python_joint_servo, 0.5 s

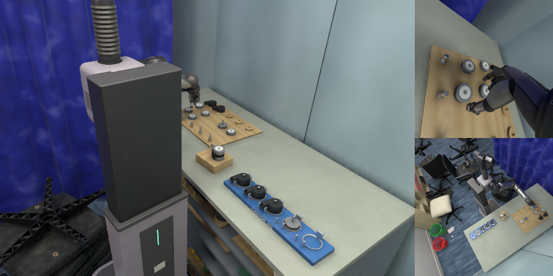R joints 63 3 -83 92 -33 62 125, 368 -566 85, -1 0 -100, 63 -78 0, 42, tips 12 2 105, 13 77 106, 5 36 63, -8 34 55. Torso joints 811. Base. Camera -799 359 763, 64 -57 -51, -65 -76 4
arm.servo_j([1.092, 0.060, -1.452, 1.612, -0.575, 1.091, 2.176])
arm.gripper.move(0.042)
arm.move_thumb(0.012, 0.002, 0.105)
arm.move_index(0.013, 0.077, 0.106)
arm.move_middle(0.005, 0.036, 0.063)
arm.move_ring(-0.008, 0.034, 0.055)
torso.move(0.811)
base.move(0.000, 0.000, 0.000)

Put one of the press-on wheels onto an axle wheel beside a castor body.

arm.servo_j([1.078, 0.063, -1.438, 1.584, -0.551, 1.067, 2.179])
arm.move_middle(0.005, 0.036, 0.062)
